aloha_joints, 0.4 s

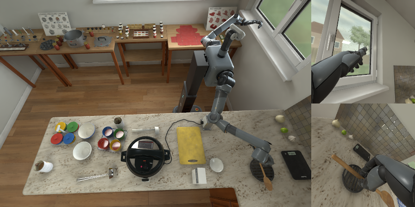R joints -30 54 63 85 82 -80 -45, 246 -764 185, 7 -8 -99, 100 -2 7, 7, tips 16 34 123, 24 57 125, 6 58 124, -14 57 120. L joints -2 59 41 104 130 -61 -6, 506 400 442, 31 -86 -41, -75 5 -66, 0, tips 67 -95 80, 27 -81 105, 6 -85 111, -16 -79 106. Torso joints 783. Base. Camera -490 -913 1272, 0 51 -86, 100 -2 -1
[-0.034, 1.031, 0.724, 1.824, 2.266, -1.070, -0.105, 0.00, 0.067, -0.095, 0.080, 0.027, -0.081, 0.105, 0.006, -0.085, 0.111, -0.016, -0.079, 0.106, -0.524, 0.940, 1.096, 1.481, 1.423, -1.399, -0.784, 0.07, 0.016, 0.034, 0.123, 0.024, 0.057, 0.125, 0.006, 0.058, 0.124, -0.014, 0.057, 0.120, 0.783, 0.000, 0.000, 0.000]

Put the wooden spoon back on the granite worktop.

[-0.034, 1.031, 0.724, 1.824, 2.266, -1.070, -0.105, 0.00, 0.067, -0.095, 0.080, 0.027, -0.081, 0.104, 0.006, -0.085, 0.110, -0.016, -0.078, 0.106, -0.456, 0.949, 1.052, 1.182, 1.365, -1.248, -1.018, 0.00, 0.019, 0.051, 0.118, 0.023, 0.046, 0.121, 0.006, 0.051, 0.121, -0.013, 0.057, 0.119, 0.783, 0.000, 0.000, 0.000]
